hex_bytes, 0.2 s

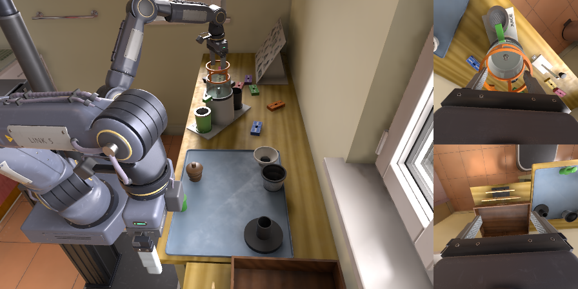R -111 430 283, 0 100 0, 7 0 100, 110. L -22 612 1271, -1 100 0, -51 0 86, 81. Base. Camera 909, -3 65 76, 100 5 0

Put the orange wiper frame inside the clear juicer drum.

8008008008008008000007FE7FB87E8107E18003C8800800800
